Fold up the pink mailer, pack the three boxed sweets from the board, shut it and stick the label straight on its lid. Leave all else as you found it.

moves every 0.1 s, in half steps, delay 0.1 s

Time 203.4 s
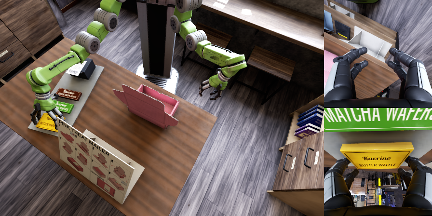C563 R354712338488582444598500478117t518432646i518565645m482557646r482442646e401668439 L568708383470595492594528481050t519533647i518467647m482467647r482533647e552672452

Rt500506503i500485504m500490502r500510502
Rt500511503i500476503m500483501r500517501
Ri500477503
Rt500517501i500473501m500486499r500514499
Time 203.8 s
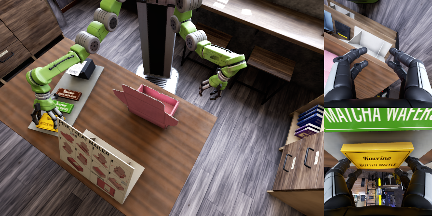C563 R354712338488582444598500478116t518433647i518565646m482547648r482453648e401668439 L568708383470595492594528481050t519533647i518467647m482467647r482533647e552672452

Rm500492499
Rt500513501i500478502m500500499r500500499
Rt500508501i500483502m500509500r500492500
Rt500506501i500485502m500511500r500489500
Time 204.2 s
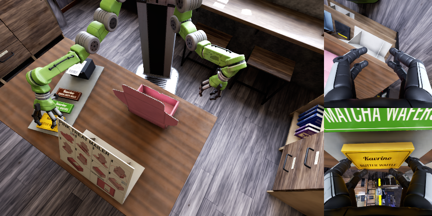C563 R354712338488582444598500478114t518435646i518565646m482535647r482465647e401668439 L568708383470595492594528481050t519533647i518467647m482467647r482533647e552672452

Ri500487502m500510500r500490500
Rt501506502i500488502r500493500
Ri500489502m500505500r500495500
Rt500505502
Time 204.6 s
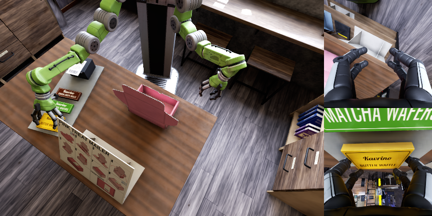C563 R354712338488582444598500478116t518433646i518565645m482547647r482453647e401668439 L568708383470595492594528481050t519533647i518467647m482467647r482533647e552672452

Rt500505501i500490502m500503500r500498500
Rt500506501i500489502m500501500
Rt500509501i500484502m500495500r500504500
Rt500510502i500483502m500492500r500507500
Rt500504501i500493501m500498500r500502500
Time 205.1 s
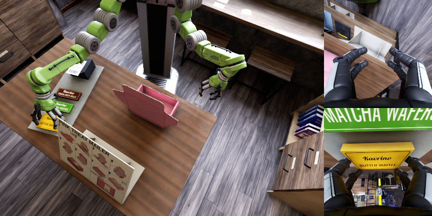C563 R354712338488582444598500478115t518434646i518565645m482548647r482452647e401668439 L568708383470595492594528481050t519533647i518467647m482467647r482533647e552672452

Rt500499500i500501500m500505500r500496500
Rt500498500m500507500r500494500
Rt500498500i500502500m500506500r500495500
Rt500498500i500502500m500504500r500496500
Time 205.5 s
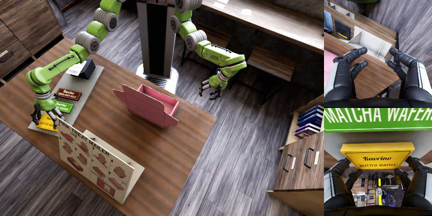C563 R353712338488582444598500478119t518432645i518567645m482551647r482450647e401668439 L568708383470595492594528481050t519533647i518467647m482467647r482533647e552672452

Rt500496500i500505500m500506500r500494500
Rt500495501i500510501m500516500r500483500
Rt500494500i500516497m500520500r500479500
Rt500490496i500518492m500520496r500480496
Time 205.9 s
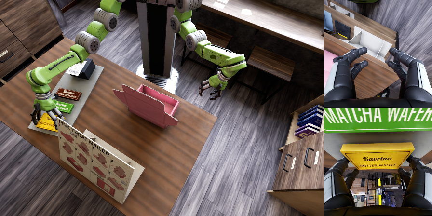C563 R353713338488582444598500478126t518426646i518576646m482563648r482437648e401668439 L568708383470595492594528481050t519533647i518467647m482467647r482533647e552672452

Rt500490495i500507495
Rt500494496i500499499
Rt500502500i500495502
Rt500504502i500495503m500501500
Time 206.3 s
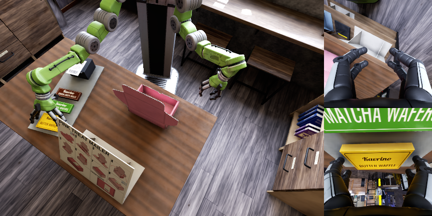C563 R354713338488582444598500478126t518417641i518584641m482578644r482422644e401668439 L568708383470595492594528481050t519533647i518467647m482467647r482533647e552672452

R501496502r500499500
R501472502
R501440502t500501501i500498501
R501420502
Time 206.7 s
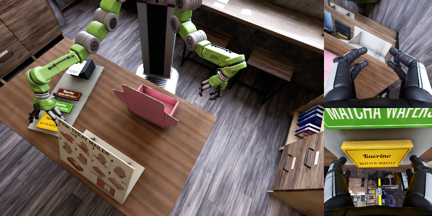C563 R353709337487582444598500478126t518420643i518580643m482579644r482421644e401668439 L568708383470595492594528481050t519533647i518467647m482467647r482533647e552672452

R501418502
R501418502
R501420502
R501444502
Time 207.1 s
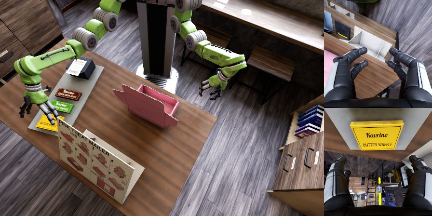C563 R354692338487582444598500478126t518421644i518579644m482579644r482421644e400661437 L568708383470595492594528481050t519533647i518467647m482467647r482533647e552672452

hold
R499496503
hold
hold
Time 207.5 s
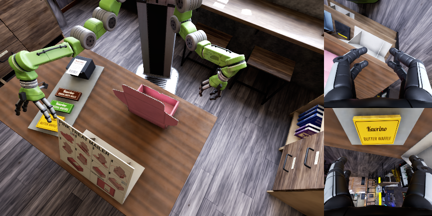C563 R353687338487582444598500478126t518421644i518579644m482579644r482421644e400658436 L568708383470595492594528481050t519533647i518467647m482467647r482533647e552672452

hold
R504498503
R504496503
hold
hold
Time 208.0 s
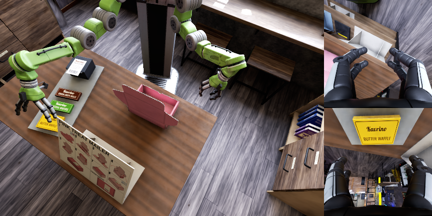C563 R354687338487582444598500478126t518421644i518579644m482579644r482421644e400658436 L568708383470595492594528481050t519533647i518467647m482467647r482533647e552672452

hold
R499526503
R497552504
R497568504
R496560502
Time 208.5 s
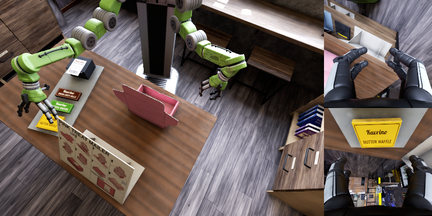C563 R354693338488582444598500478126t518421644i518579644m482579644r482421644e400660437 L568708383470595492594528481050t519533647i518467647m482467647r482533647e552672452

R499554503
R499540503
R502534504
R502532504
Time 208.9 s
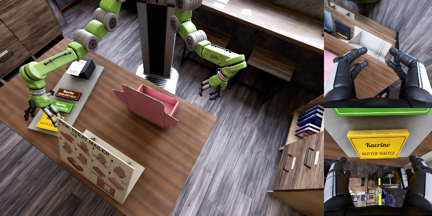C563 R353704338488582444598500478126t518421644i518579644m482579644r482421644e401665438 L568708383470595492594528481050t519533647i518467647m482467647r482533647e552672452

R501534502
R501532502
R501520502
hold
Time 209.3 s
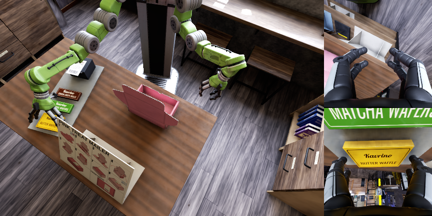C563 R353711338488582444598500478126t518421644i518579644m482579644r482421644e401667439 L568708383470595492594528481050t519533647i518467647m482467647r482533647e552672452

hold
Rt500503501i500497501m500496502r500502501
Rt500508503i500492503m500490503r500508503
Rt500511503i500489503m500487503r500512503
Rt500509501i500491502m500489501
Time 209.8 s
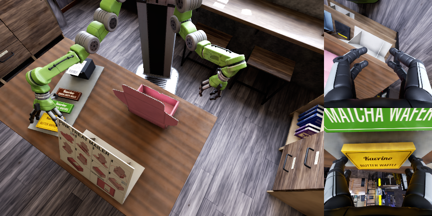C563 R353712338487582444598500478126t518425645i518576645m482575646r482423645e401668439 L568708383470595492594528481050t519533647i518467647m482467647r482533647e552672452

Ri500489500m500489500r500510500
Rt500504500i500488500m500489499r500512500
Rt500507500i500492501m500496500r500510500
Rt500498500i500501501m500497500r500505500
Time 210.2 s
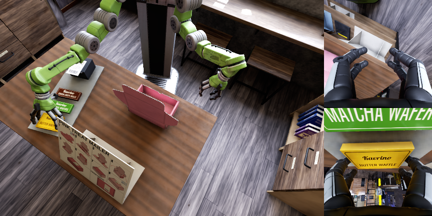C563 R353712338488582444598500478117t518432646i518565646m482559647r482439647e401668439 L568708383470595492594528481050t519533647i518467647m482467647r482533647e552672452

Rt500502502i500492502m500496501r500503501
Rt500507503i500483503m500488501r500509502
Rt500513503i500477502m500482501r500516501
Rt500514502i500477502m500484500r500515500
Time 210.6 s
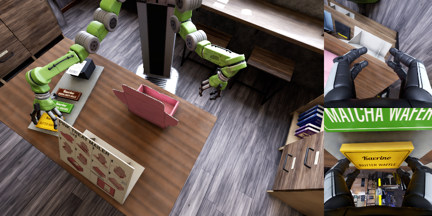C563 R353712338488582444598500478117t518432647i518565646m482553647r482446647e401668439 L568707383470595492594528481050t519533647i518467647m482467647r482533647e552672452

Rt500517502i500473501m500487499r500513499
R499500503
Rt500513502i500478502m500501500r500499500
Rt500509501i500482502m500507500r500493500
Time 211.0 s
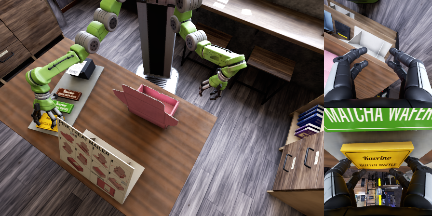C563 R353712338488582444598500478114t518434647i518564646m482535647r482463647e401668439 L568708383470595492594528481050t519533647i518467647m482467647r482533647e552672452

Rt500507501i500484502m500510500r500490500
Rt500506501i500487502m500510500r500490500
Rt500506502i500489502m500508500r500492500
Rt500506502m500506500r500494500
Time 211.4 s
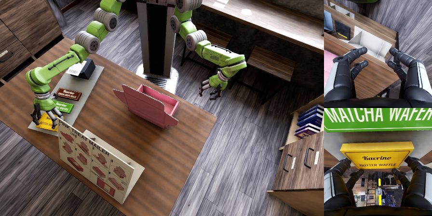C563 R353712338488582444598500478116t518433646i518565646m482544647r482454647e401668439 L568708383470595492594528481050t519533647i518467647m482467647r482533647e552672452

Rt500505501i500490501
hold
Rt500509502i500485502m500496500r500504500
Rt500514503i500479503m500489500r500511500
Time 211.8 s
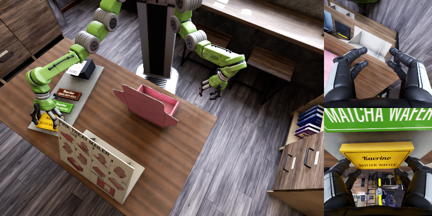C563 R353712338488582444598500478116t518432646i518565645m482550647r482448647e401668439 L568708383470595492594528481050t519533647i518467647m482467647r482533647e552672452

Rt500517503i500474502m500485499r500515499
hold
Rt500510502i500483502m500498500r500502500
Rt500503501i500494501m500505501r500495501
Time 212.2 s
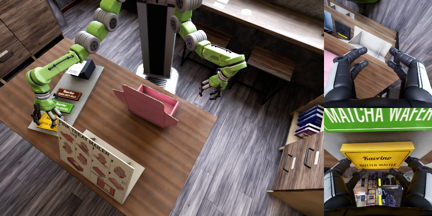C563 R353712338488582444598500478114t518434646i518564645m482536646r482462647e401668439 L568708383470595492594528481050t519533647i518467647m482467647r482533647e552672452

Rt500499500i500501500m500507501r500493501
Rt500499500i500501500m500506500r500494500
Rt500499500i500501500m500505500r500495500
Rt500498500i500502500m500504500r500496500
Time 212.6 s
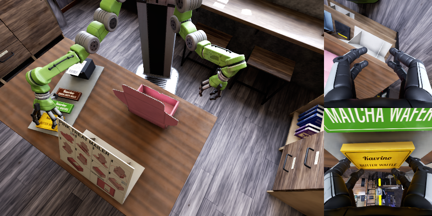C563 R353712338487582444598500478119t518432646i518567645m482543647r482455648e401668439 L568708383470595492594528481050t519533647i518467647m482467647r482533647e552672452

Rt500496500i500504501m500508500r500492500
Rt500493500i500509501m500518500r500481500
Rt500492498i500515497m500527499r500476499
Rt500489495i500515493m500527496r500476496
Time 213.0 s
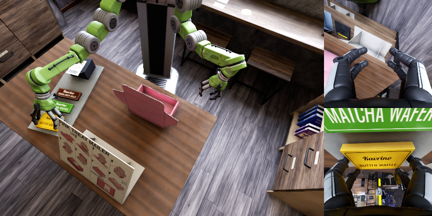C563 R353712338488582444598500478126t518425646i518575645m482557648r482441648e401668439 L568708383470595492594528481050t519533647i518467647m482467647r482533647e552672452

Ri500507496
Rt500497499i500500499
Rt501503502i500496502
Rt501505502i500495502
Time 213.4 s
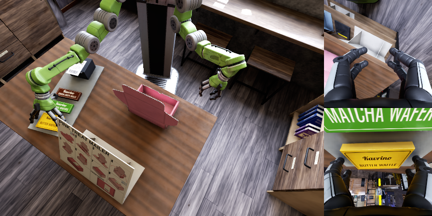C563 R353712338488582444598500478126t518417642i518584641m482578644r482422644e401668439 L568708383470595492594528481050t519533647i518467647m482467647r482533647e552672452

Ri500496503
Ri500497502
R501492502
R501466502i500499500
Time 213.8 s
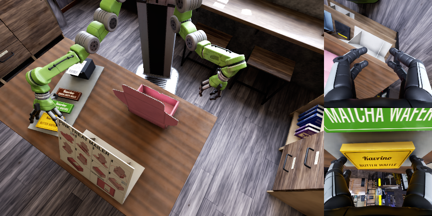C563 R353712338488582444598500478126t519421643i518579644m482579644r482422644e401668439 L568708383470595492594528481050t519533647i518467647m482467647r482533647e552672452

R501436502
R501418502
R502418504
R501418502
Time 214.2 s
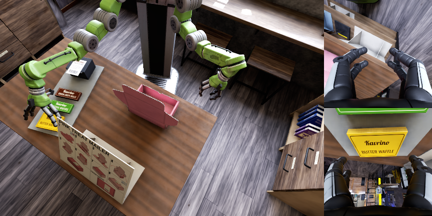C563 R353702338487582444598500478126t519421643i518579644m482579644r482422644e401664438 L568708383470595492594528481050t519533647i518467647m482467647r482533647e552672452

R501424502
R501450502
hold
hold
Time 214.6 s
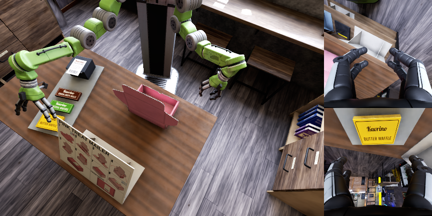C563 R353687338487582444598500478126t519421643i518579644m482579644r482422644e400658437 L568708383470595492594528481050t519533647i518467647m482467647r482533647e552672452

hold
R499524503
R497552504
R498568505500498500500
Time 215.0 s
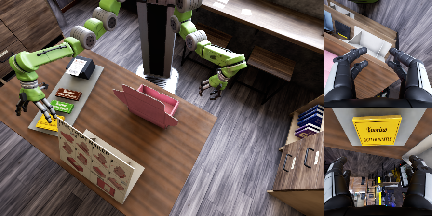C563 R353691338488582444598500478126t519421643i518579644m482579644r482422644e400658437 L568708383470595492594528481050t519533647i518467647m482467647r482533647e552672452

R497562504
R500552504
R502540504
R501532502
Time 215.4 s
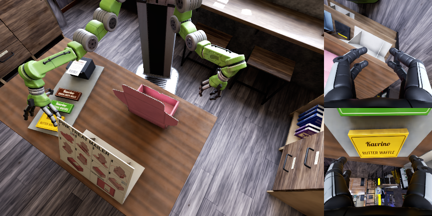C563 R353703338488582444598500479126t519421643i518579644m482579644r482422644e400664438 L568708383470595492594528481050t519533647i518467647m482467647r482533647e552672452

R501534502
R499536503
R501532502
R502520504
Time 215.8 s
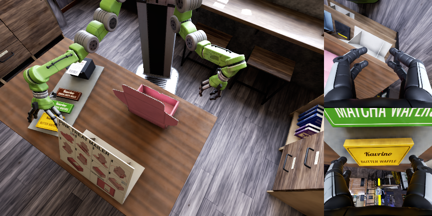C563 R352711338488582444598500479126t519421643i518579644m482579644r482422644e400667439 L568708383470595492594528481050t519533647i518467647m482467647r482533647e552672452

hold
hold
Rt500502502i500498502m500497502r500503502
Rt500508503i500493503m500492503r500508502
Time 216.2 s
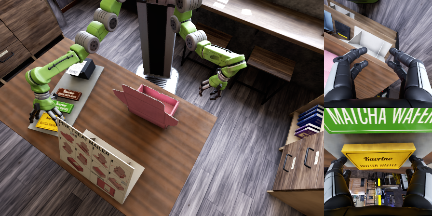C563 R353712338488582444598500479126t519421643i518579644m482579644r482422644e401668439 L568708383470595492594528481050t519533647i518467647m482467647r482533647e552672452

Rt500511503i500488503m500488503r500513502
Rt500510501i500487501m500489501
Ri500488500m500488500r500511500
Ri500488500m500489499r500511500
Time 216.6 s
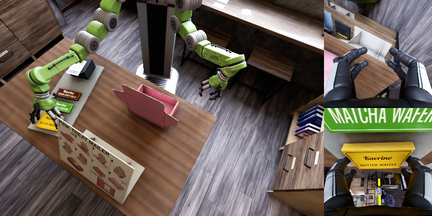C563 R353712338488582444598500479119t519432646i518567646m482566647r482435647e401668439 L568708383470595492594528481050t519533647i518467647m482467647r482533647e552672452

Rt500500501i500500501m500496500r500505500
Rt500499501i500497501
Rt500505502i500490502m500494501r500506501
Rt500511502i500482502m500485501r500514501
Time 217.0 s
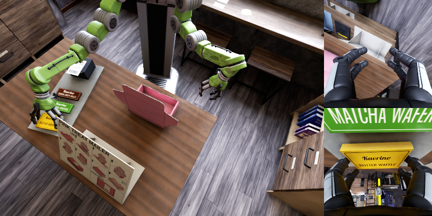C563 R353712338488582444598500479119t519431647i518565646m482559647r482442647e401668439 L568708383470595492594528481050t519533647i518467647m482467647r482533647e552672452

Rt500514503i500477502m500481501r500518501
hold
Rt500518502i500472501m500488499r500512499
hold
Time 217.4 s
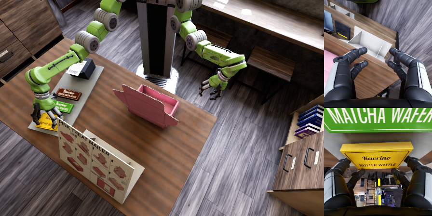C563 R353712338488582444598500479115t519433647i518564646m482540648r482460648e401668439 L568708383470595492594528481050t519533647i518467647m482467647r482533647e552672452

Rt500514501i500477501m500500499r500500499
Rt500509501i500482501m500508500r500492500
Rt500508501i500484501m500511500r500489500
Rt500507502i500486502m500510500r500490500
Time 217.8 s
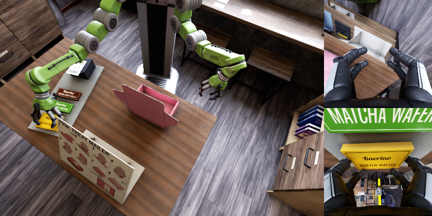C563 R353712338488582444598500479115t519433646i518564645m482541647r482460647e401668439 L568708383470595492594528481050t519533647i518467647m482467647r482533647e552672452

Rt500507502i500487502m500507500r500493500
Rt500507502i500488502m500505500r500495500
Rt500507502i500489502
Rt500506501m500503500r500497500
Ri500490502
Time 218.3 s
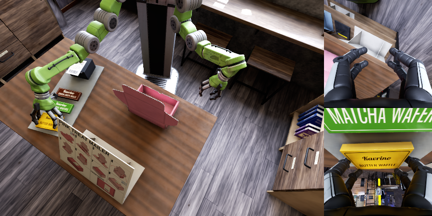C563 R353712338488582444598500479116t518432646i518564645m482550647r482450647e401668439 L568708383470595492594528481050t519533647i518467647m482467647r482533647e552672452

Rt500509502i500485502m500497500r500503500
Rt500508502i500487502m500495500r500505500
Rt500502501i500496501m500499500r500501500
Rt500499500i500501500m500503500r500497500
Rt500498500i500502500m500505500r500495500
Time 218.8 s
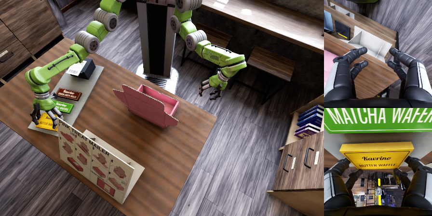C563 R353712338488582444598500479117t518432645i518565645m482548647r482452647e401668439 L568708383470595492594528481050t519533647i518467647m482467647r482533647e552672452

Rt500498500i500502500m500505500r500495500
Rt500498500i500502500m500504500r500496500
Rt500497500i500505500m500508500r500492500
Rt500495501i500510501m500516500r500484500
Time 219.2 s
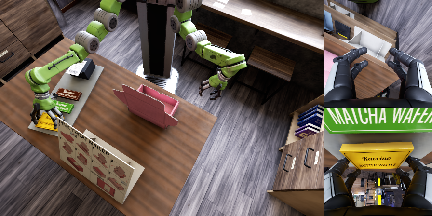C563 R353712338488582444598500479122t518429645i518567645m482554647r482446647e401668439 L568708383470595492594528481050t519533647i518467647m482467647r482533647e552672452

Rt500493499i500515498m500519499r500480499
Rt500491496i500514495m500518496r500482496
Rt500493497i500504498
Rt500499499i500498500m500505498r500495498
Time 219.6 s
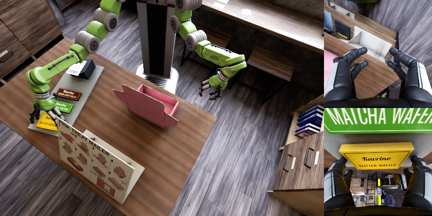C563 R353712338488582444598500479126t519419643i518583642m482576645r482424645e401668439 L568708383470595492594528481050t519533647i518467647m482467647r482533647e552672452

Rt500503501
Ri500497501
R501492502
R501466502
R501436502
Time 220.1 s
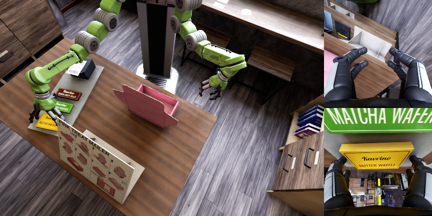C563 R353712338488582444598500479126t519421643i518579643m482579644r482421644e401668439 L568708383470595492594528481050t519533647i518467647m482467647r482533647e552672452

R501418502
R499416503
R499418503
R501426502
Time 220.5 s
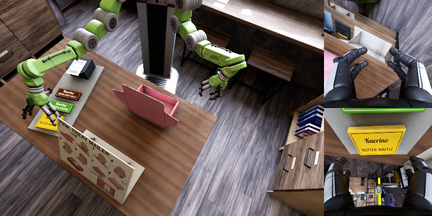C563 R353697338488582444598500479126t519421644i518579643m482579644r482421644e400662438 L568708383470595492594528481050t519533647i518467647m482467647r482533647e552672452

R501452502
R501480502
hold
hold
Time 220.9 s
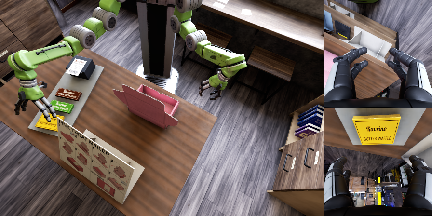C563 R353687338488582444598500479126t519421644i518579643m482579644r482421644e399657437 L568708383470595492594528481050t519533647i518467647m482467647r482533647e552672452

R499526503
R499552503500498500500
R497568504e501536506
R496562502e501532506
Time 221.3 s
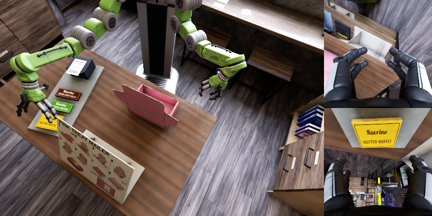C563 R352693338488582444598500480126t519421644i518579643m482579644r482421644e399659437 L568708383470595492594528481050t519533647i518467647m482467647r482533647e552672452

R497554504e501526506
R499540503e502518504 Le501498497
R502534504
R502532504
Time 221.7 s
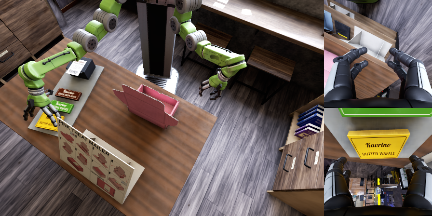C563 R352704338489582444598500480126t519421644i518579643m482579644r482421644e400665438 L568707383470595492594528481050t519533647i518467647m482467647r482533647e552672452

R501534502
R501532502
R501520502
hold
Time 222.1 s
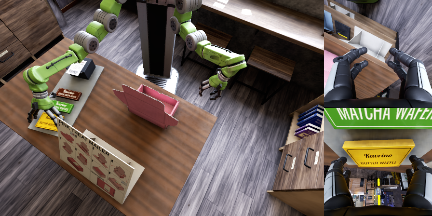C563 R352712338489582444598500480126t519421644i518579643m482579644r482421644e400668439 L568708383470595492594528481050t519533647i518467647m482467647r482533647e552672452

hold
Rt500502501i500498501m500497501r500504502
Rt500507503i500493503m500491503r500510503
Rt500511503i500489503m500488502r500513502
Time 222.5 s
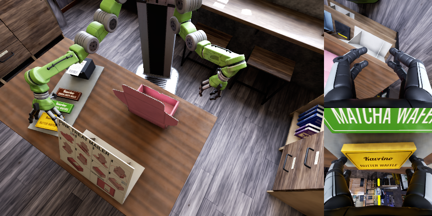C563 R352713338488582444598500480126t519422644i518578644m482577645r482423645e400668439 L568708383470595492594528481050t519533647i518467647m482467647r482533647e552672452

Rt500509502i500490502r500511501
Rt500507501i500489501m500490500r500511500
Ri500487500m500488500r500510500
Rt500507500i500487501m500494500r500505500
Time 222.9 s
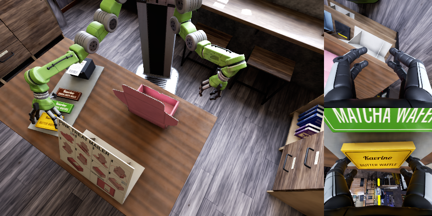C563 R352712338488582444598500480120t518432646i518567646m482563646r482439647e400668439 L568708383470595492594528481050t519533647i518467647m482467647r482533647e552672452

Rt500506501i500499501m500495500r500504500
Rt500504502i500492503m500494501r500506501
Rt500507503i500483503m500487502r500513501
Rt500511503i500476503m500483501r500517501
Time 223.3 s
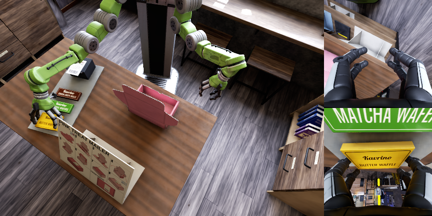C563 R352712338489582444598500480117t518433647i518566646m482554647r482446647e400668439 L568707383470595492594528481050t519533647i518467647m482467647r482533647e552672452

hold
Rt500518501i500472501m500487498r500513498
Rm500492499r500508499
Rt500513501i500477501m500500499r500500499
